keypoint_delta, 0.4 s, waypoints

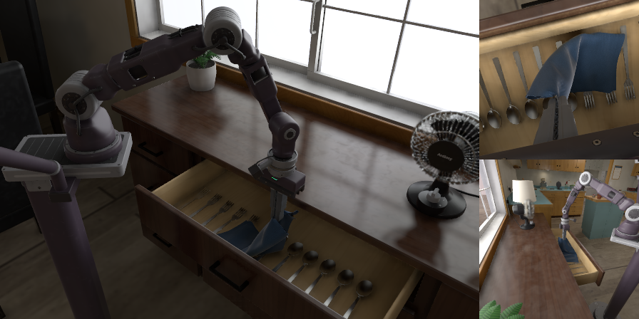R 99 706 774, -1 100 1, -76 -1 65, 2. Camera 856, 0 57 82, 100 0 0

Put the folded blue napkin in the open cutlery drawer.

R573589435499500502505500496
